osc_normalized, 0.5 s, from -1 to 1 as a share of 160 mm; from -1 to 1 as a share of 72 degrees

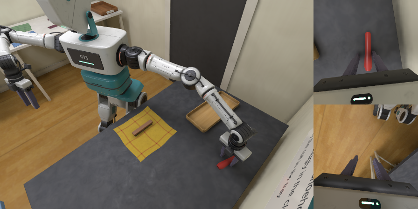R 389 -270 170, 15 0 -99, 0 100 0, 60. L 240 804 14, -7 5 -100, 56 83 0, 50. Base. Camera 696 648 836, -61 -29 -74, -38 92 -5

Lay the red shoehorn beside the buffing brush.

[0.000, 0.000, 0.000, 0.000, 0.000, 0.000, 0.06, -0.014, -0.069, -0.004, -0.032, -0.045, 0.061, 0.22, 0.000, 0.000, 0.000]
